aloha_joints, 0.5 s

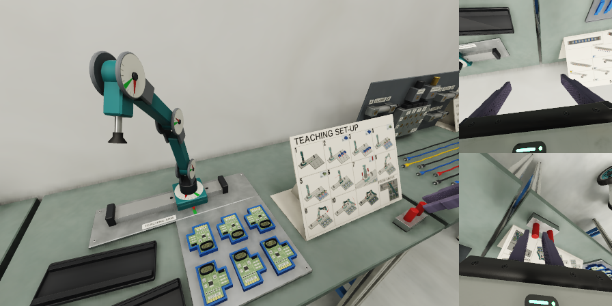R joints 98 82 -122 35 141 -77 -93, 395 -701 76, 40 30 -87, -60 80 0, 33. L joints 115 94 -83 128 -102 81 -139, 455 422 315, 71 9 -70, -12 99 0, 128. Torso joints 387. Base. Head -15 34. Camera 156 -23 525, 81 -21 -55, -26 -97 0
[1.999, 1.632, -1.457, 2.229, -1.779, 1.412, -2.433, 1.00, 1.705, 1.423, -2.124, 0.617, 2.467, -1.345, -1.616, 0.26, 0.387, 0.000, 0.000, 0.000, -0.259, 0.586]

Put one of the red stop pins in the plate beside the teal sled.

[1.999, 1.632, -1.457, 2.229, -1.779, 1.412, -2.433, 1.00, 1.629, 1.393, -2.121, 0.604, 2.533, -1.309, -1.640, 0.26, 0.387, 0.000, 0.000, 0.000, -0.259, 0.587]
